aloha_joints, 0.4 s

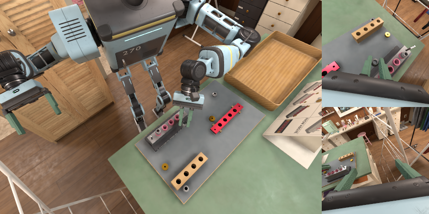R joints -11 51 79 143 -95 70 15, 363 -456 249, 87 12 -48, 9 -99 -8, 110. L joints 107 27 -80 113 -129 70 49, 536 -11 107, 50 -41 -76, -64 -77 0, 20. Torso joints 361. Base. Camera 761 -201 702, -48 20 -85, 46 89 -5
[1.872, 0.467, -1.398, 1.979, -2.245, 1.222, 0.851, 0.19, -0.201, 0.892, 1.384, 2.498, -1.660, 1.217, 0.257, 1.00, 0.361, 0.000, 0.000, 0.000]

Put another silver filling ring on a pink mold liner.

[1.890, 0.285, -1.413, 1.950, -2.291, 1.300, 0.963, 0.00, -0.199, 0.895, 1.388, 2.498, -1.657, 1.219, 0.259, 1.00, 0.360, 0.000, 0.000, 0.000]
